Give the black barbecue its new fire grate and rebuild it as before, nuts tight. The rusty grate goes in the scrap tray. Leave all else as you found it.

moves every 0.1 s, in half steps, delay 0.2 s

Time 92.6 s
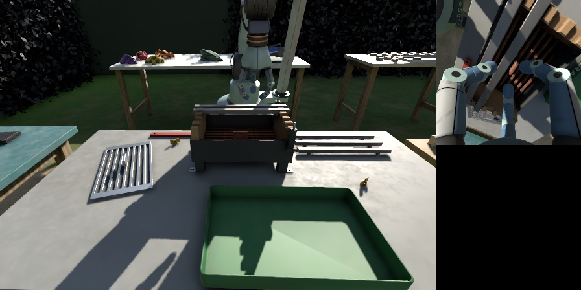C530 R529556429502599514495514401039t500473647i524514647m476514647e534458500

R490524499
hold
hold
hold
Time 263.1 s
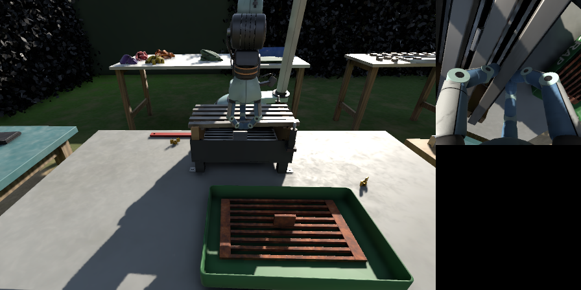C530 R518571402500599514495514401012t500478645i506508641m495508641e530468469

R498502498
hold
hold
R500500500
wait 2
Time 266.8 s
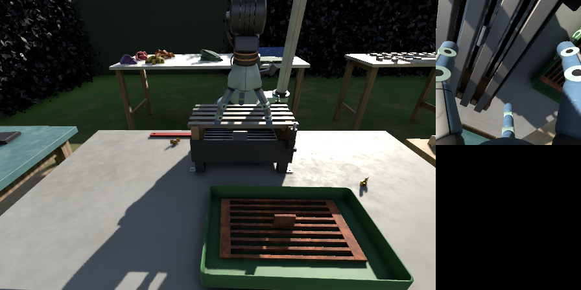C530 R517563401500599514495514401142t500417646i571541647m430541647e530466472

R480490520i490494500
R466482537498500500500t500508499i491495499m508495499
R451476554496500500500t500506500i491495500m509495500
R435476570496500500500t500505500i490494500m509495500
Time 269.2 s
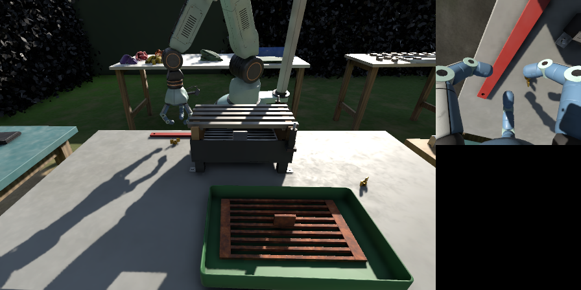C530 R459599465501600501496501400048t500468633i527516633m473516632e510465481

R500526500
R502510500
hold
R500500500
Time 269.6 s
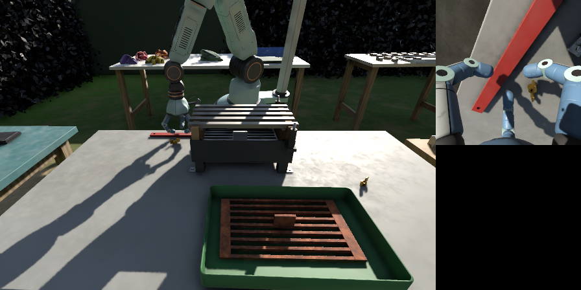C530 R459607465500600501496501400047t500469633i527516633m473516633e502469477

hold
R498502500
R498508498
R498516498
R498522498
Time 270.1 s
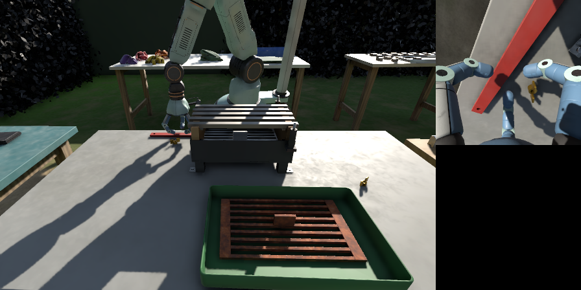C530 R459607465500600501496501400047t500469633i527516633m473516633e502469476

R500522500
R500518500
R500512500
hold
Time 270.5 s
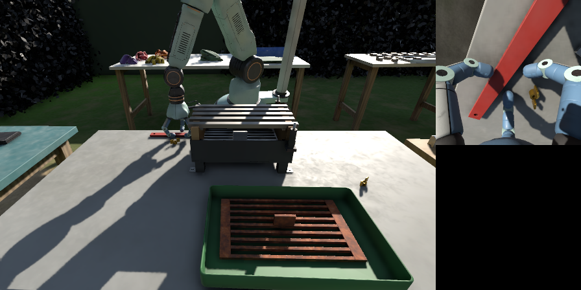C530 R459612465500600501496501400047t500469633i527516633m473516633e499472474

hold
Rt500502500i497498500m503498500
Rt500511500i490494500m510494500
Ri490494500m510494500
Rt500501500i489494500m511494500
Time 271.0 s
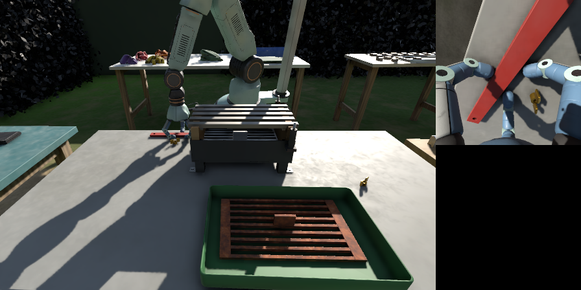C530 R459613465500600501496501400046t500469633i527516633m473516633e498473474

Rt500501498i498498498m502498498
R500502500t500509494i491493492m509493492
Rt500517490i486489486m514490486
Rt500519489i484487485m516488485
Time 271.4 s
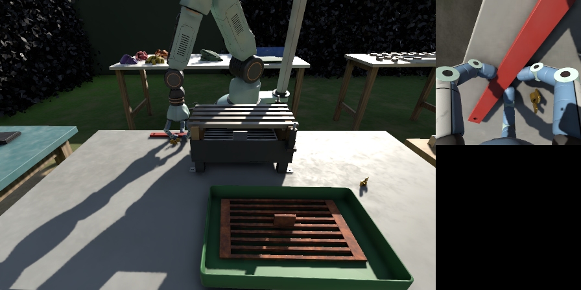C530 R459613465500600501496501400030t500473633i517512634m482512634e498472474

R500500500t500521489i486486488m514486489
Rt500521488i491485491m508486492
R500502500i494485493m505485494
Ri496484493m503485494
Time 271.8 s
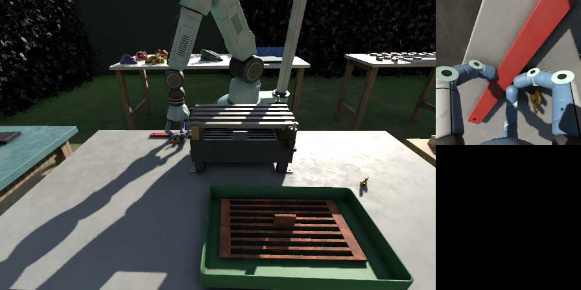C530 R459613465500600501496501400020t500474632i508512627m492512627e497473473

hold
Rt500521486i497484493m502484494
R500502500
Rm501484495
Ri498483493
Rt500521485i499483494m500483495
hold
R500500500i500483495m499483496
R500496500
R500490500t500522484i501483495m497483496
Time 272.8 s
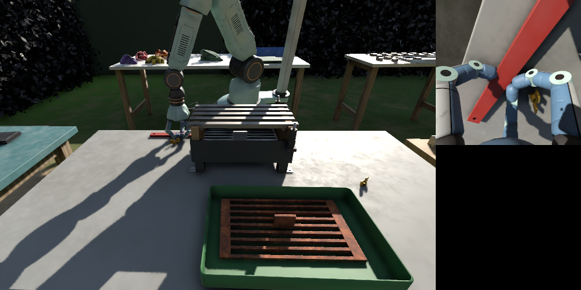C530 R459613465500600501496501400019t500474633i507511628m493511627e498473474

R500484500
R500478500
R500478500t500523483i502482493
R500478500
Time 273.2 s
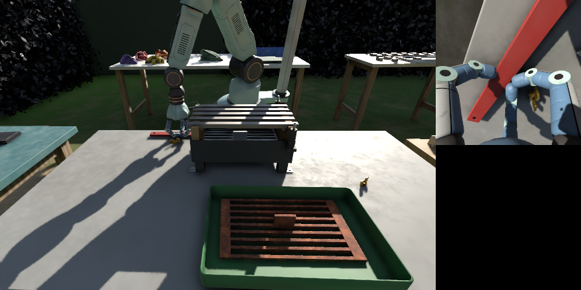C530 R459611465500600501496501400019t500473634i507510630m492510629e499472474

R500486500
hold
hold
R500490500
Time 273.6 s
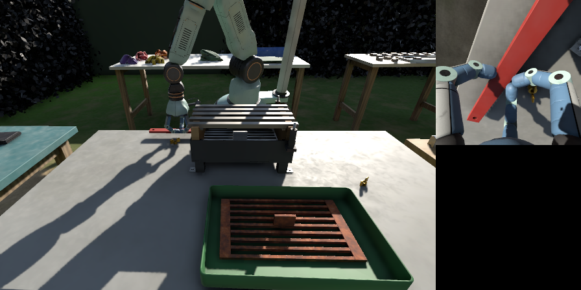C530 R459608465500600500496500400019t500473634i508510630m492510629e502470476

R500482500
R500468500
R500454500
R500442502
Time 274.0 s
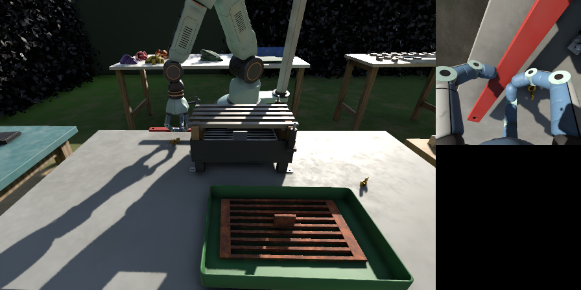C530 R459606465500600501496501400019t500473634i508510630m492510629e503469477

R500434502t500523482i502483494m497483496
R500430500
R502428498
R506428497500498500500t500521487i490488487m510489488
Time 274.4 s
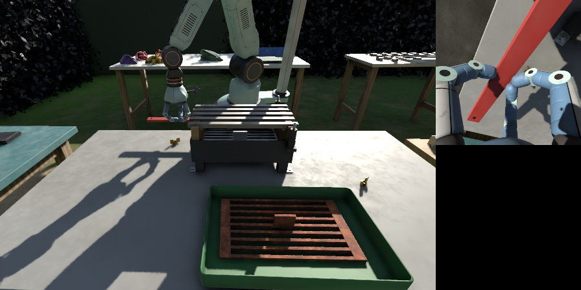C530 R459593465500600500496500400019t500473634i508510630m492510629e511464482

R509428493500494500500
R520428484502488500500
R532430475502484500500
R547440466500476498500
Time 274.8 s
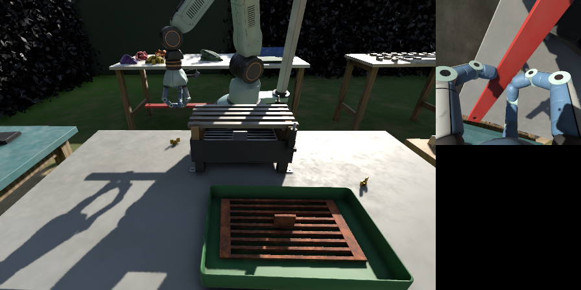C530 R460579464500600500498500400019t500474633i507511629m493511629e522460489

R560452459500470498500
R571464452500464500500
R579474449500460500500
R583480452498460498500
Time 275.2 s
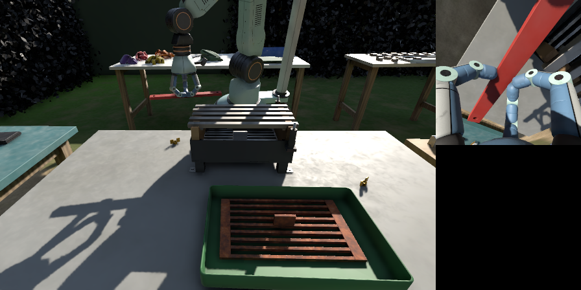C530 R469566457500600501515501401019t500474633i507511629m494511628e534458495

R585482452498460498500
R587482454500458498500
R589480454500458498500
R588480458498458498500m507487489
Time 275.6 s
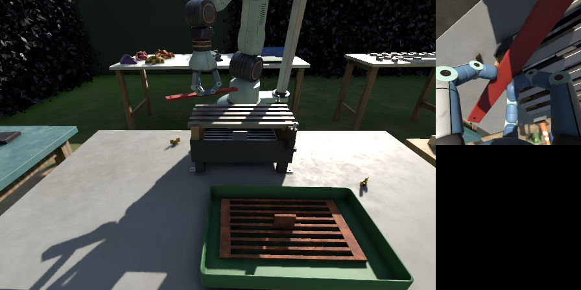C530 R490561444499600501547501412019t500474633i507511629m494511628e540457502

R588480460498458498500
R590482460500458498500
R590482462500460498500
R592482464498460498500
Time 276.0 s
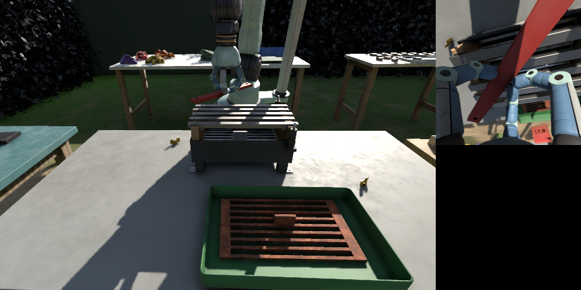C530 R509557435499600501572501431019t500474633i507511629m494511628e539457508

R591482468498460498500
R593486471500460498500
R591490472500460498500
R589496476500460498500
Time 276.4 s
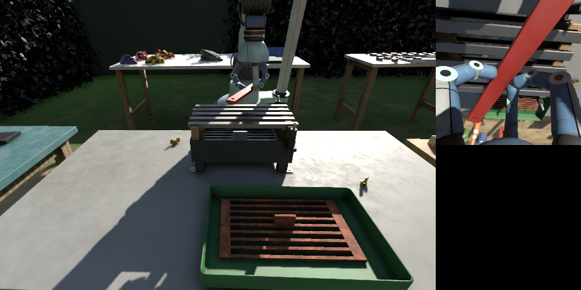C530 R526554428499600500588501452019t500474633i507511629m494511628e535457508

R586502478500462498500
R578512481500468498500
R566522484498474498500
R545532490498482498500
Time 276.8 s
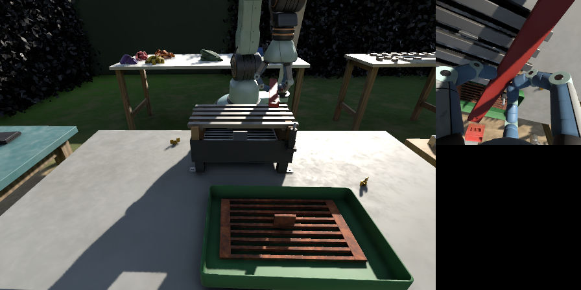C530 R546553423499600501598501480019t500474633i507511629m494511628e533457502

R524536496500488500500
R510528499
R504516500
R500506500
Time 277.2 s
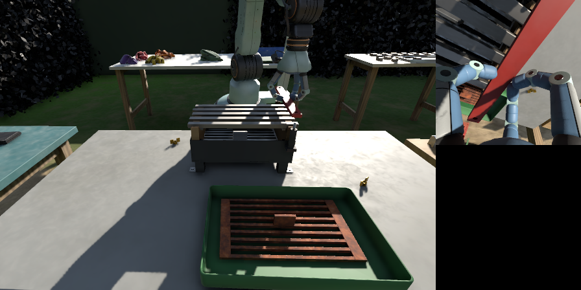C530 R556561421499600500600501495019t500474633i507511629m494511628e534458496

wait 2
Rt500521487i492486489m507487491
hold
R500502500
R500506502500498500500
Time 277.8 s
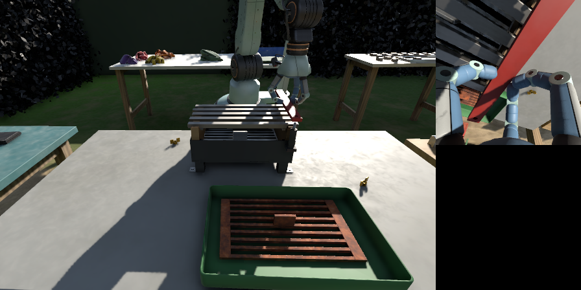C530 R556562421499600500600501495019t500474633i507511629m494511628e534458494

R500508502
R500508502
R500508500
R500506500
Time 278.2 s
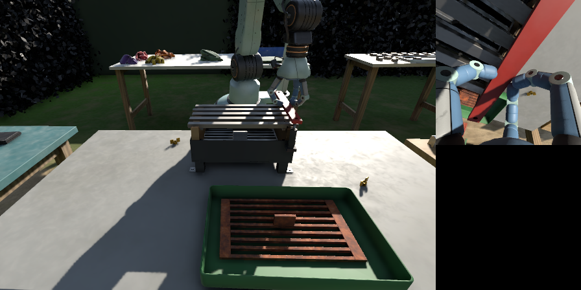C530 R556564421499600500600501496019t500474634i507511629m494511628e534459494

hold
hold
hold
R500500500
R500504500
